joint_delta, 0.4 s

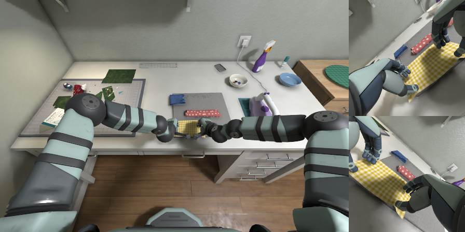R joints 93 37 51 104 17 40 -37, 546 -132 165, 14 21 -97, 99 -1 14, 33, tips 13 17 104, 17 62 105, 4 62 105, -10 62 102. L joints 95 7 51 93 34 40 -6, 543 -13 167, 12 -22 -97, -99 -1 -12, 32, tips 13 -17 105, 17 -62 105, 3 -62 105, -11 -62 102. Torso joints 810. Base. Head 0 52. Camera 131 -1 816, 61 0 -79, 0 -100 0

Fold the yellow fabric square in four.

R515467532415618343558498t499500500i500499500m500499500r500500500 L492505538412524333449499t500500500i500501500m500501500r500501500 T501 B500500500
